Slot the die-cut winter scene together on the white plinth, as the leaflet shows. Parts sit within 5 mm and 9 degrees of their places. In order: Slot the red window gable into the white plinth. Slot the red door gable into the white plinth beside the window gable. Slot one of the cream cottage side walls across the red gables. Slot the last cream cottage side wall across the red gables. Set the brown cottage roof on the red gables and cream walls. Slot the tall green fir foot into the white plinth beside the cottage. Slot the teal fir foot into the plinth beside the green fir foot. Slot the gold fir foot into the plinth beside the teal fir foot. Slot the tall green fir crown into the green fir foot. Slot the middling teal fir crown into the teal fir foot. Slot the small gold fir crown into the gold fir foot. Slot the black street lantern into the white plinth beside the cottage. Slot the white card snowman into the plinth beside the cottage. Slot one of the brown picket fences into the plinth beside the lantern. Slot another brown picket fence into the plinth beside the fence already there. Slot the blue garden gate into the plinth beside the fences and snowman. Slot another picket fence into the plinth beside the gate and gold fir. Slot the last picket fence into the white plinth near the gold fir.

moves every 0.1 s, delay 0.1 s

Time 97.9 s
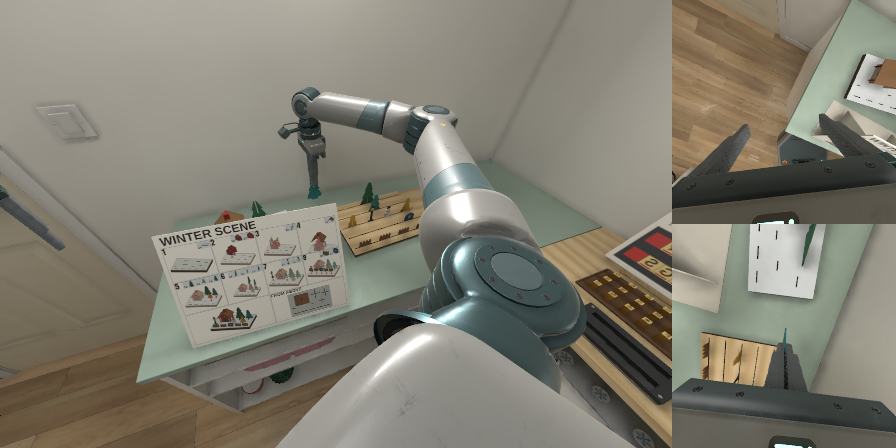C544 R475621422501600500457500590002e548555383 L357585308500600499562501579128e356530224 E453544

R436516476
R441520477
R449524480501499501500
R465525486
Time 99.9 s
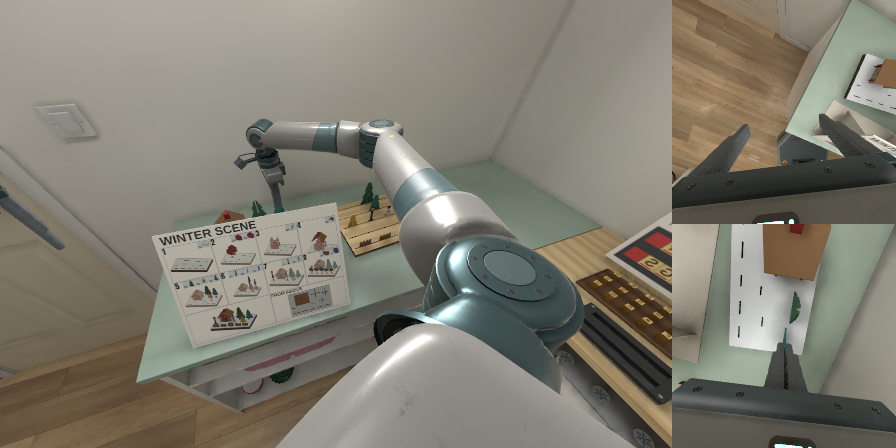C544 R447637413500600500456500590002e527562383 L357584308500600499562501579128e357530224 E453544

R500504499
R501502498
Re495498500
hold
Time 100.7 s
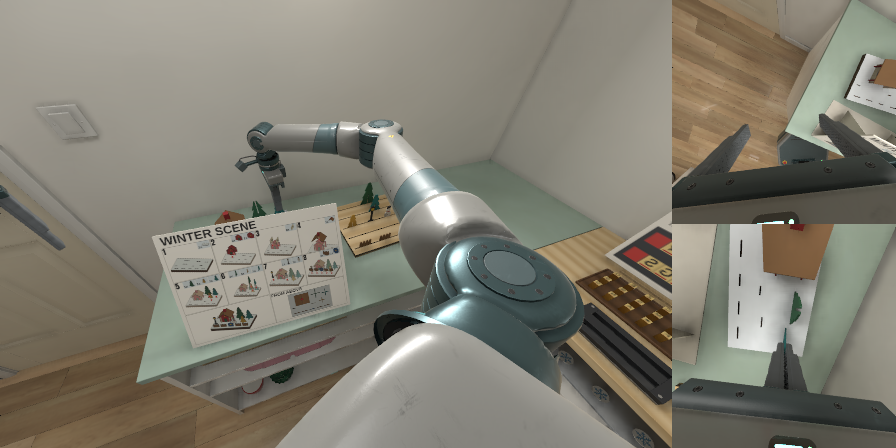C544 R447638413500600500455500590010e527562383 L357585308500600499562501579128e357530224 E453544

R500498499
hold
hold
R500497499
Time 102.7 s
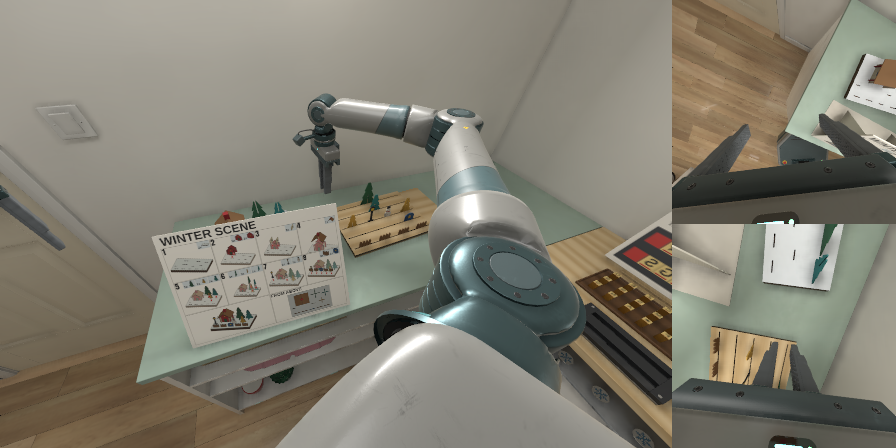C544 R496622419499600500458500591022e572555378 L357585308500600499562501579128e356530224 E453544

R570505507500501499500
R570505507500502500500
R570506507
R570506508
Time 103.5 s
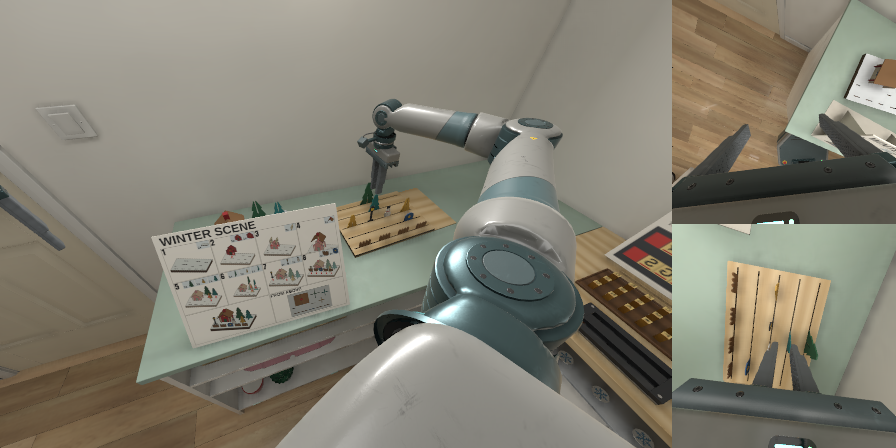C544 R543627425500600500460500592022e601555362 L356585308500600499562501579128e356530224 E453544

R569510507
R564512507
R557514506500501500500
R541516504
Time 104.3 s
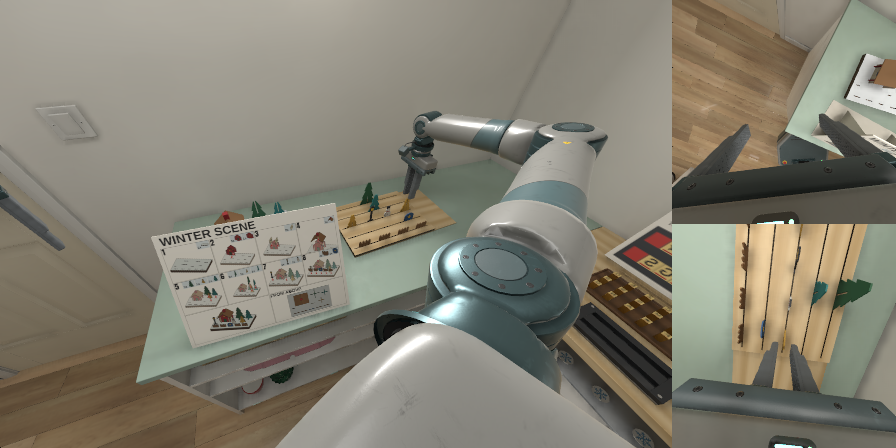C544 R571636428500600499462500593022e610553354 L356585308500600499562501579128e356530224 E453544

hold
hold
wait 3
R500506500
R501514500
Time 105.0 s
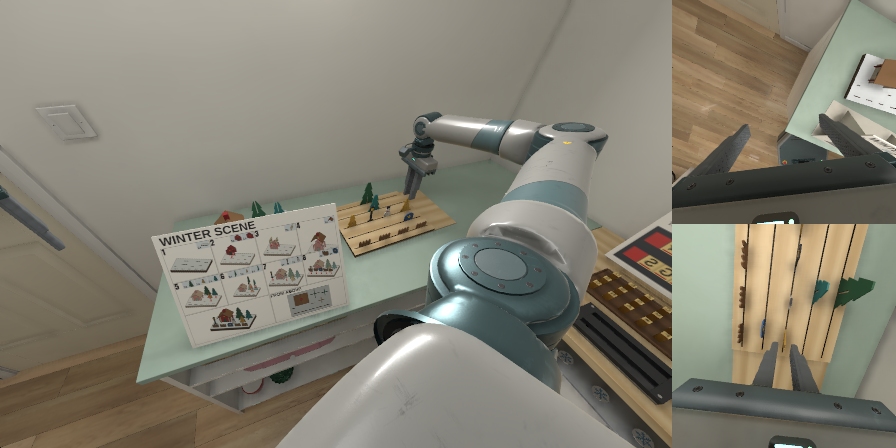C544 R571637429500600500462500593022e610554354 L356585308500600499562501579128e356530224 E453544

R501522500
R501524499
R500520499
R500513499
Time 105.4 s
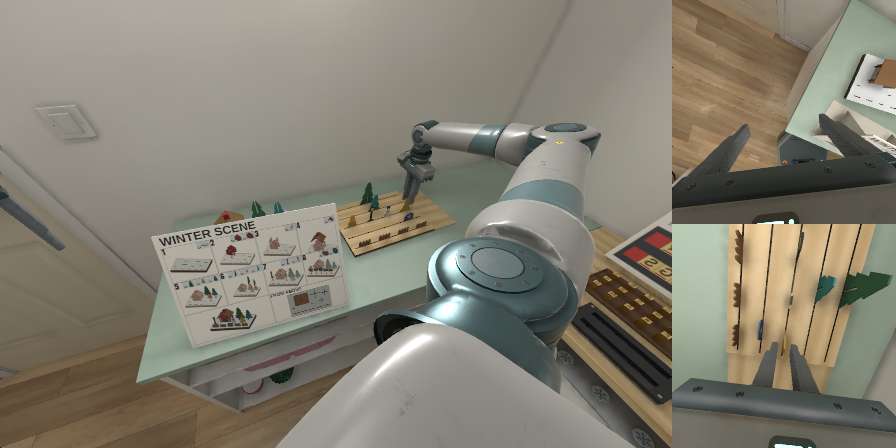C544 R571644429500600500462500593022e609554356 L356585308500600499562501579128e356530224 E453544

R500506498
hold
hold
R500499499501501500478
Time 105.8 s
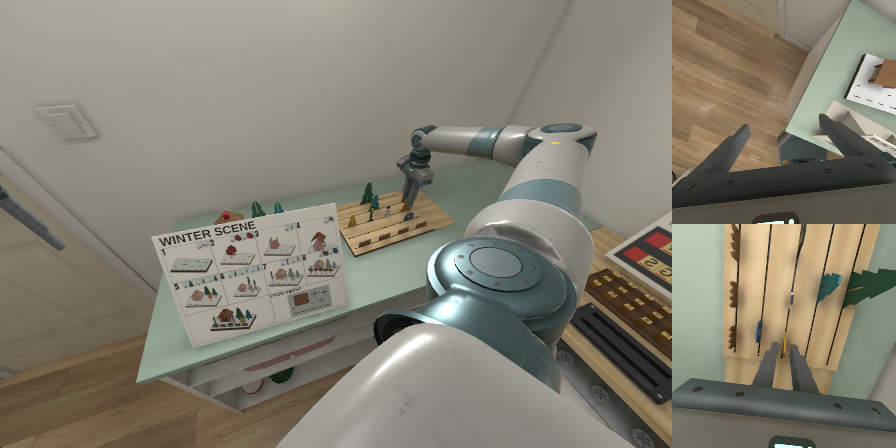C544 R571646429500600500462500593022e609555356 L356585308500600499562501579128e356530224 E453544

hold
hold
R500499499500500500500
hold
R500498499
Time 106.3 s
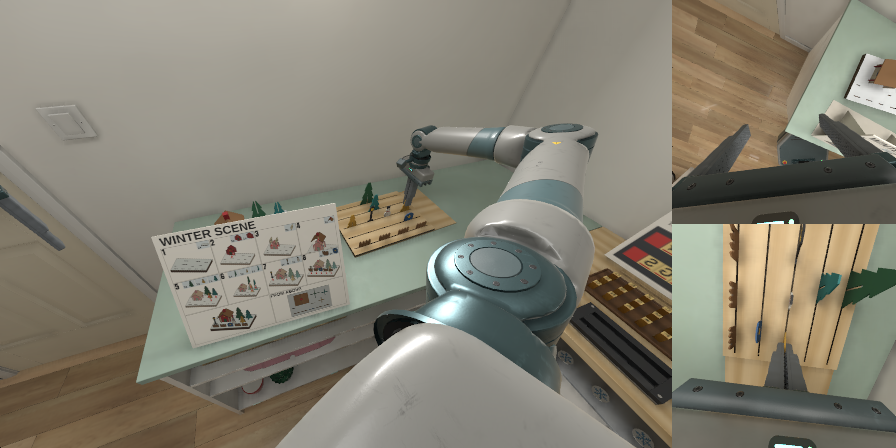C544 R571646429500600500463500593002e609555356 L356585308500600499562501579128e356530224 E453544

R500496499
R500486499
R498474498
R490460496e503500499
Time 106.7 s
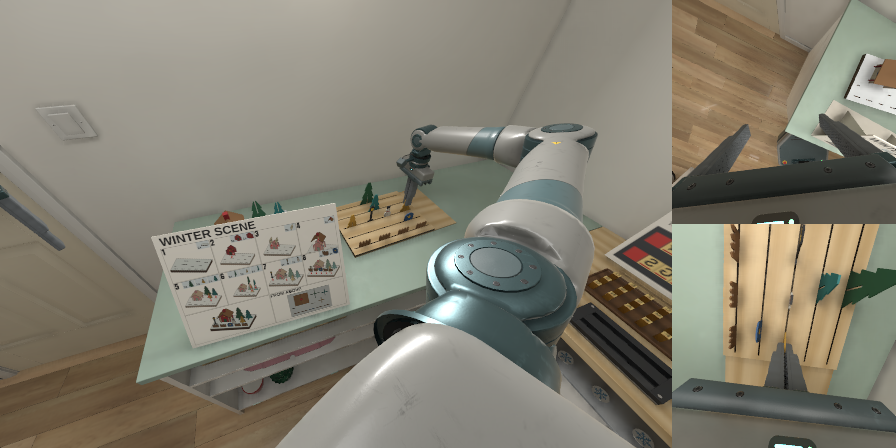C544 R571644429500600500463500593002e609554355 L356585308500600499562501579128e356530224 E453544

R480451493500499500500e500500500
R465453489
R451461486
R440474483500498500500
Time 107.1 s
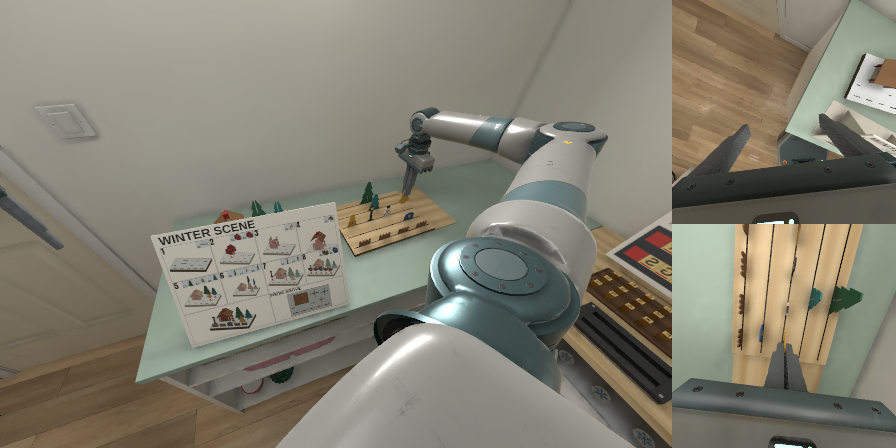C544 R563629427500600500462499593002e609553356 L356584308500600499562501579128e356530224 E453544

R435484482
R433492481e472503523
R432497480499499500500e469502524
R432500480e465501525 Le501499502
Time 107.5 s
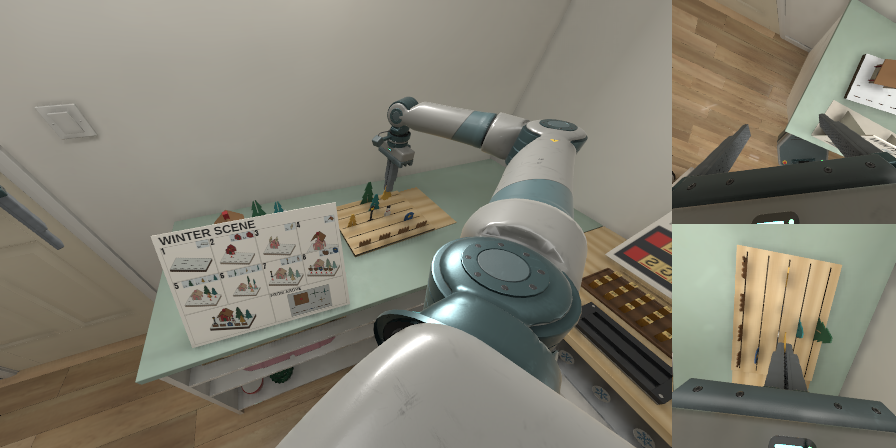C544 R542625422500600501461500592002e601554362 L356584308500600499562501579128e356530224 E453544

R432502480500499500500
R432502481500499500500
R431502481500498500500
R432503481
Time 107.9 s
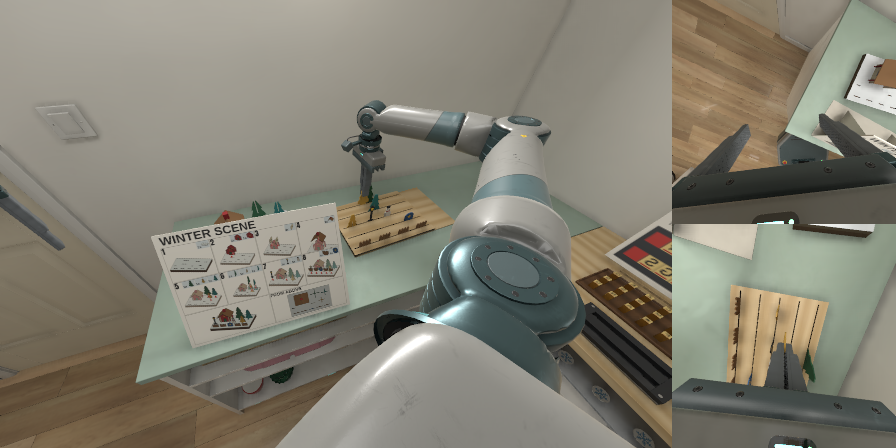C544 R520625416501600500460500591002e589555370 L356584308500600499562501579128e356530224 E453544

R432503481
R432503480500499501500
R432503480
R432503480500499501500e445502518
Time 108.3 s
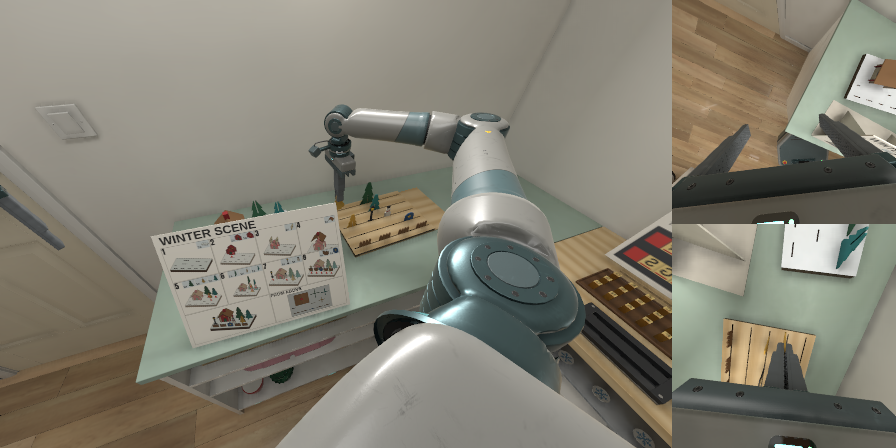C544 R497627410501600500458500591002e573557377 L357584308500600499562501579128e356530224 E453544

R431503481
R432503481500498501500
R432504480
R433506481
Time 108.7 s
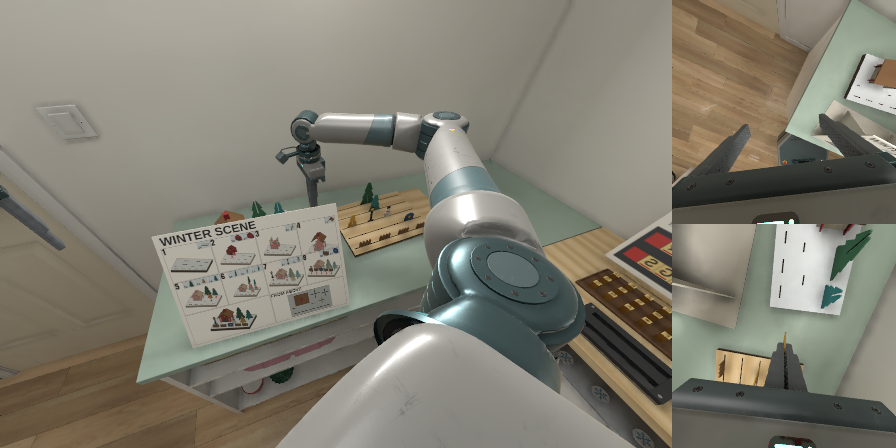C544 R474629404500600500457500590002e554558382 L357585308500600499562501579128e357530224 E453544

R433509481501499500500
R439514482501499500500e439507502
R447519484
R465522489
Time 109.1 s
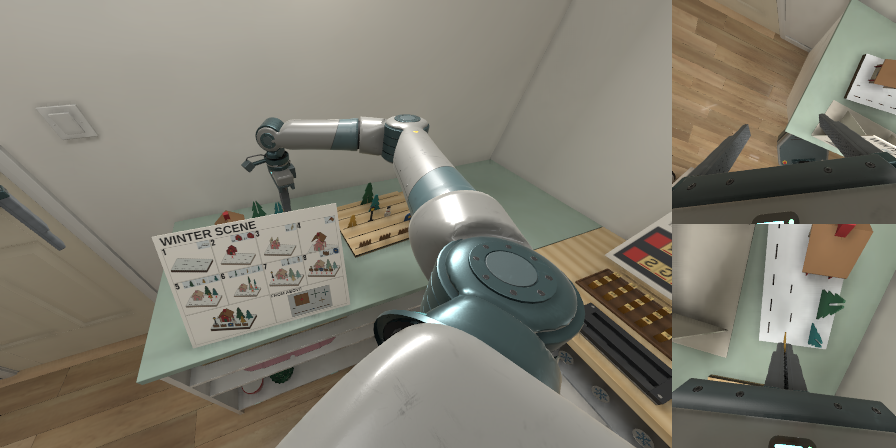C544 R453633399501600500456501590002e535560384 L357585308500600499562501579128e357530224 E453544

R480521494
R493515497
hold
hold
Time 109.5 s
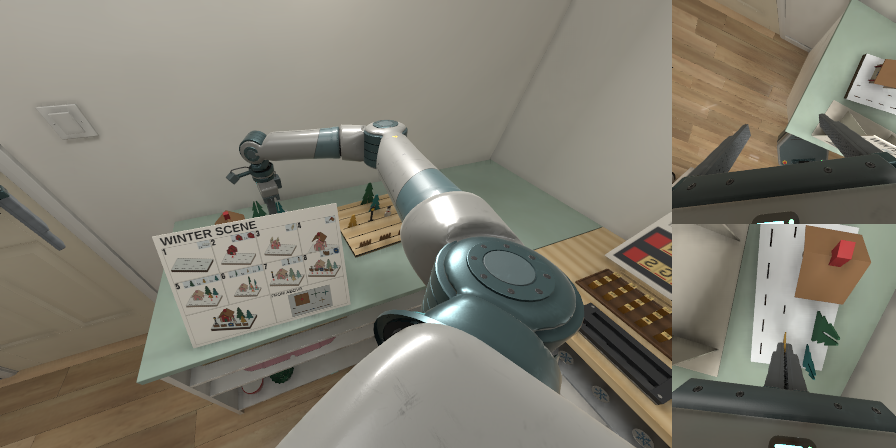C544 R446639397500600500456500590002e530563383 L357585308500600499562501579128e357530224 E453544

hold
hold
hold
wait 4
R500501498
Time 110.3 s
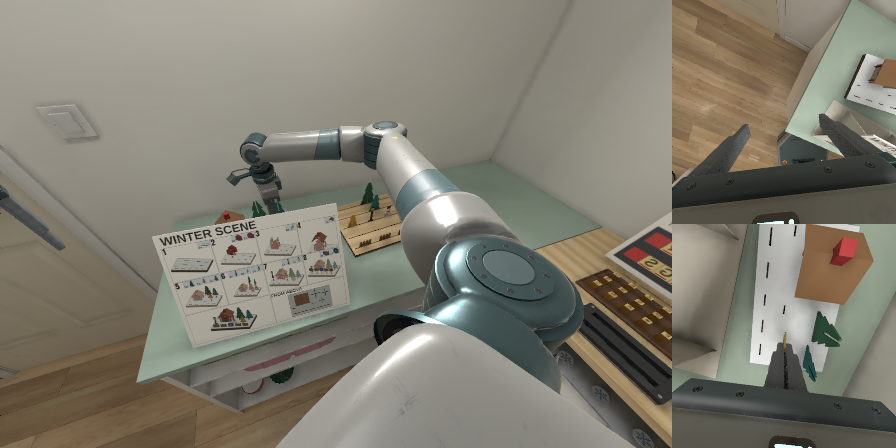C544 R446640397500600500456500590002e530563383 L357585308500600499562501579128e357530224 E453544

R499502498
R499504498
R500505498
R501506498
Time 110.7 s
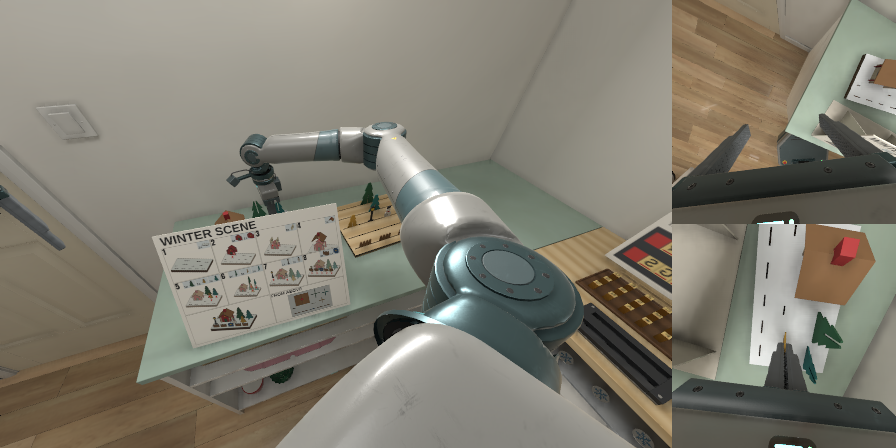C544 R446641397500600500456500590002e529564383 L357585308500600499562501579128e357530224 E453544

R501507499
R500506499
R500504499
hold
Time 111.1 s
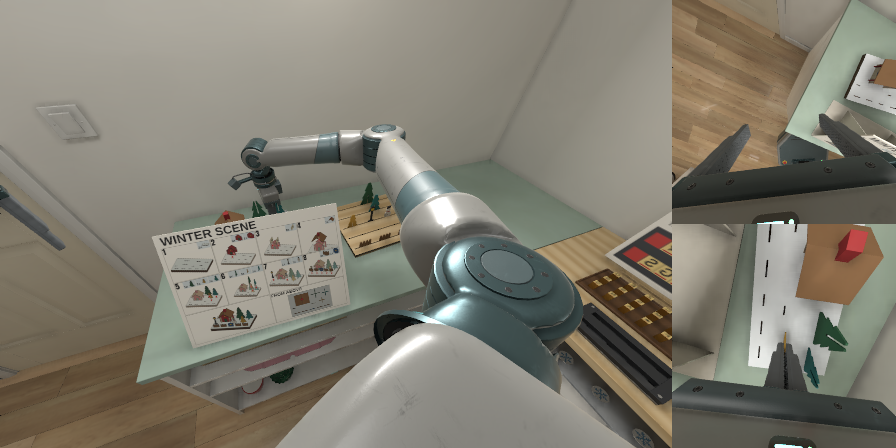C544 R446643397500600500456500590002e529565383 L357585308500600499562501579128e357530224 E453544

hold
R500499499500500500520
hold
R500498499
hold
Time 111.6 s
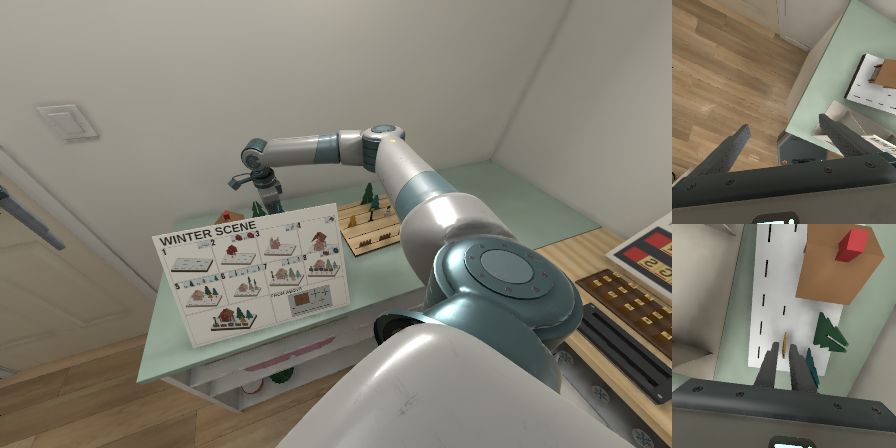C544 R446644397500600500456500590022e529565383 L357585308500600499562501579128e357530224 E453544

R501496498
R501495498
R501487499
R500477499
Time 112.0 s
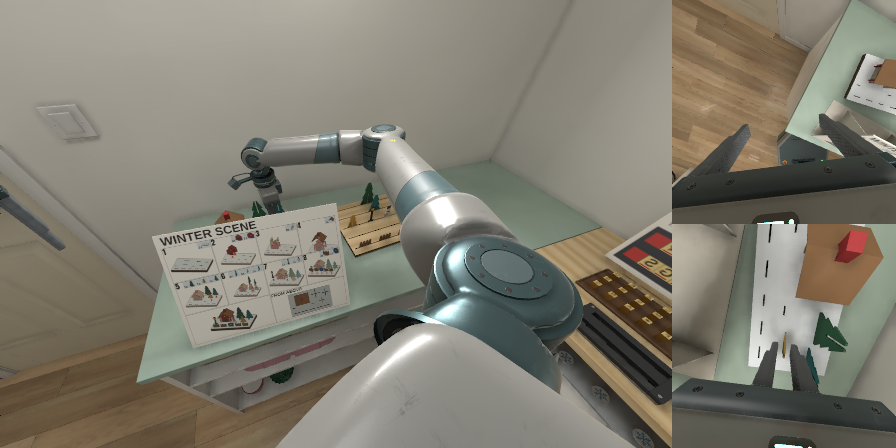C544 R446643396500600500456500590022e530565383 L357585308500600499562501579128e357530224 E453544

R501466499
R503460500
R515461506e510480502
R528467513
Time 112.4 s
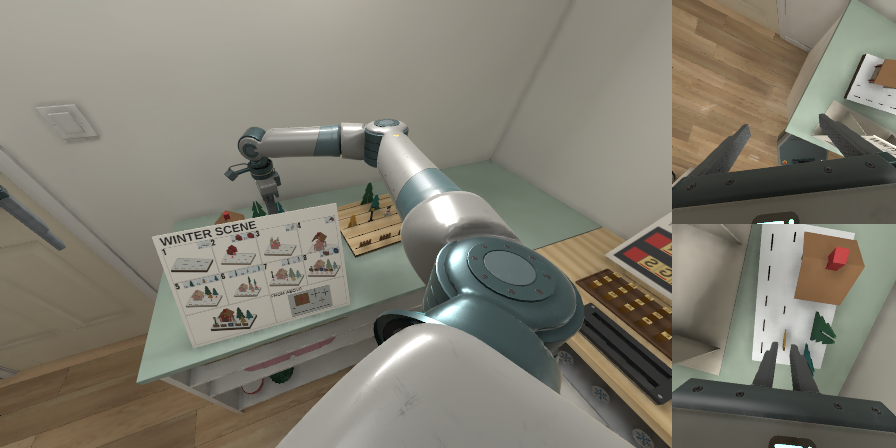C544 R446632397500600500456500590022e531559384 L357585308500600499562501579128e357530224 E453544

R543476521500501500500
R552484526
R558490529500502500500
R560493529
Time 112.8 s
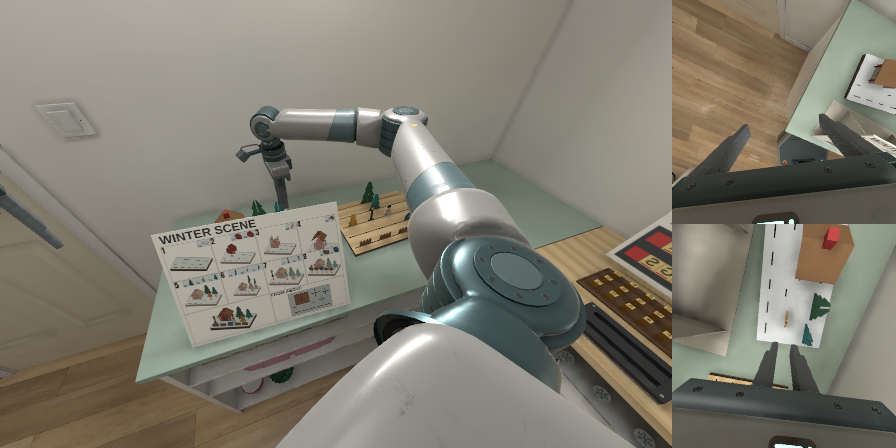C544 R460624404500600500456500590022e545555384 L357583308500600499562500579128e357529224 E453544

R560494529e542497495
R559495529500501500500e542497493
R559495529500502500500e540496492
R560495529
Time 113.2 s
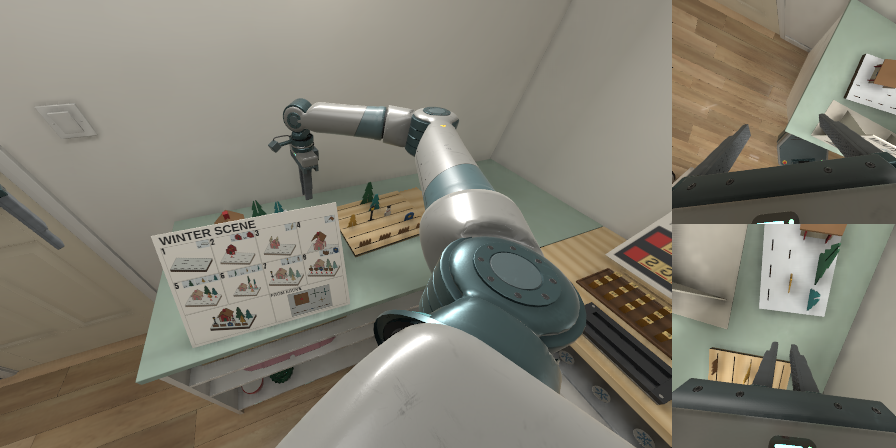C544 R480623414499600500458500591022e561555381 L357584308500600499562501579128e357530224 E453544

R560495530500502499500
R560495530
R559496529
R559497529501502500500
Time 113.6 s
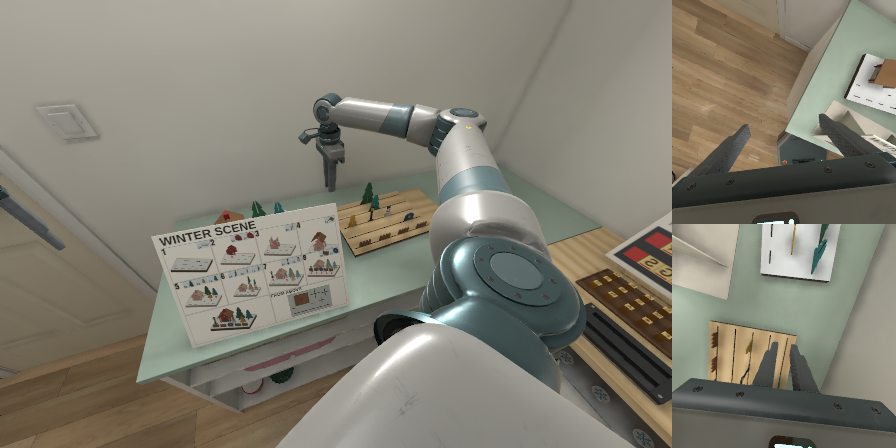C544 R499622424500600500459500591022e573555378 L357585308500600499562501579128e356530224 E453544

R559498529
R559500529501502500500
R553503526
R545506522500501499500
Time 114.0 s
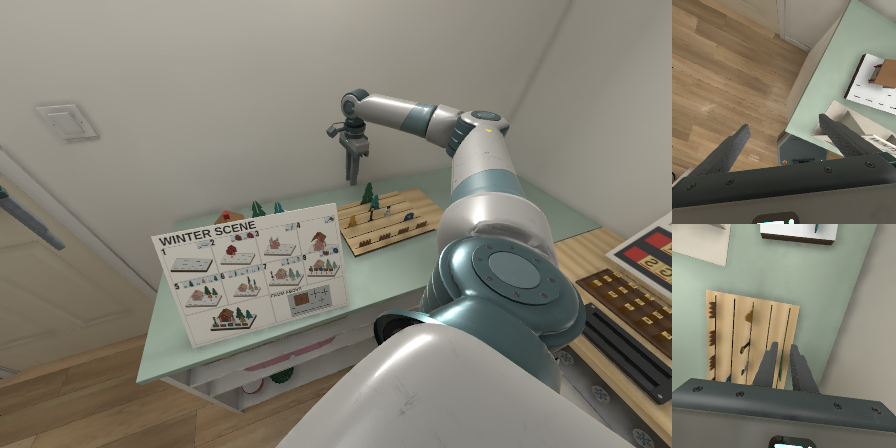C544 R519622434499600500461500592022e581555374 L357585308500600499562501579128e356530224 E453544

R531510515
R519512508e502501499
R509509503e500498500
R504504500501501500500e498499501
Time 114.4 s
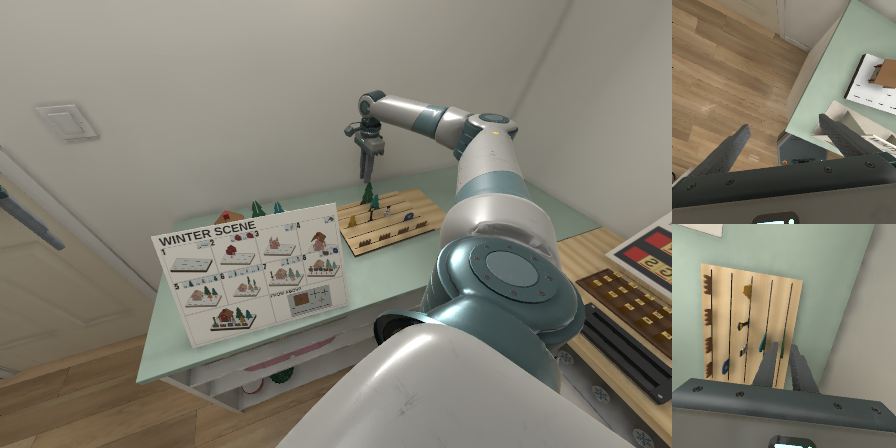C544 R529626439500600499462501592022e583556373 L356585308500600499562501579128e356530224 E453544

hold
hold
hold
hold
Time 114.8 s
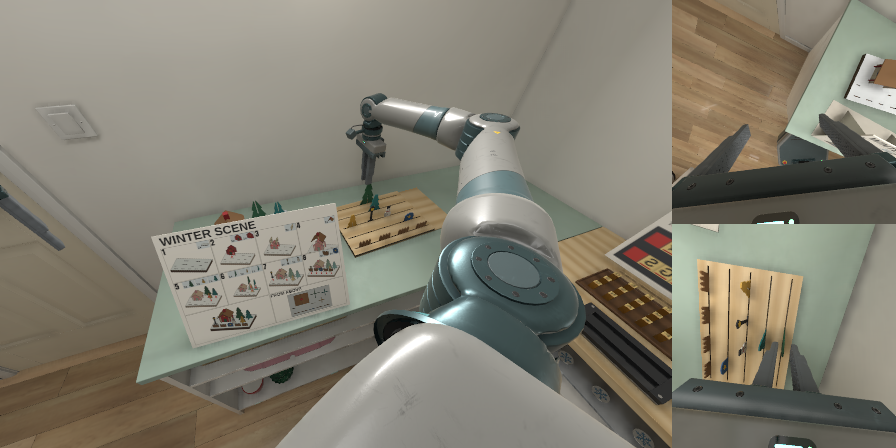C544 R529627440500600500462500593022e583555373 L357585308500600499562501579128e356530224 E453544

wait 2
R499508498
R499518499
R499528499
R500532499
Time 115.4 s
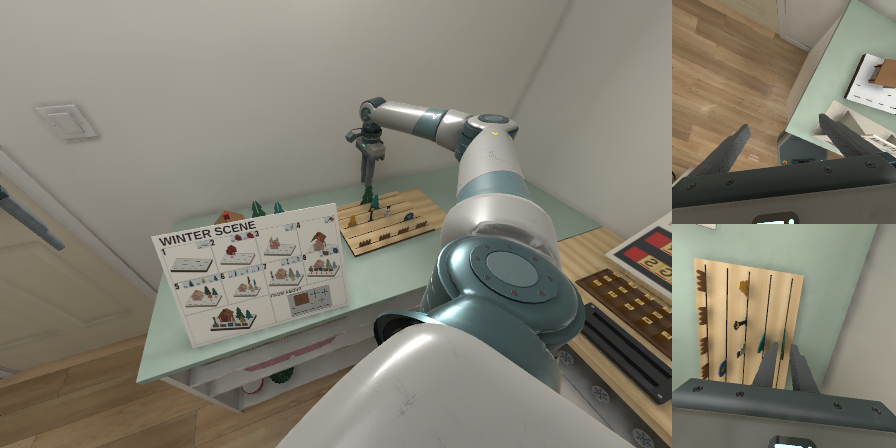C544 R529632440500600500462500593022e583557373 L357585308500600499562501579128e356530224 E453544

R500526498
R500517498
R500508498
hold
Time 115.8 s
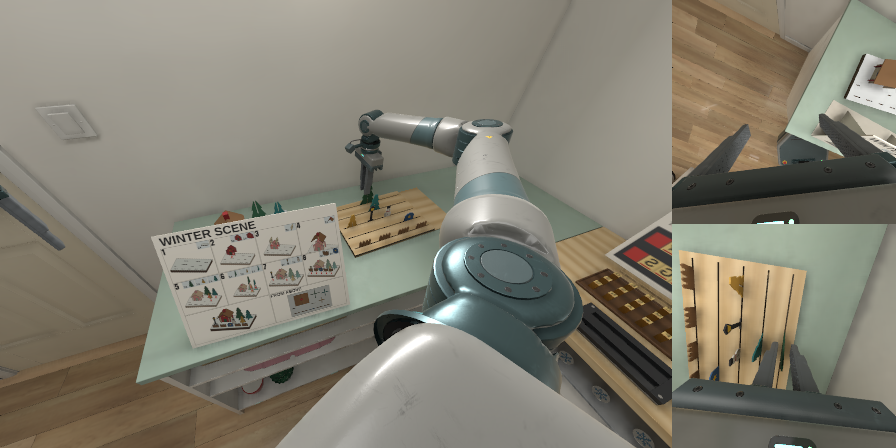C544 R529639440500600500462500593022e582559373 L357585308500600499562501579128e356530224 E453544

hold
R500499499500500500478
hold
hold
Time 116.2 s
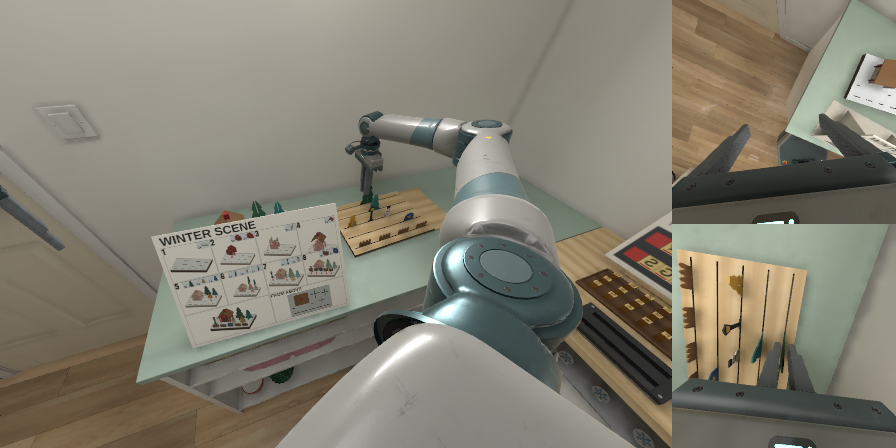C544 R529640440500600500462500593002e582559374 L357585308500600499562501579128e356530224 E453544

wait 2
R500498499
R500495499
R500487498501501500500
R498476498501503500500
R489464495501509500500
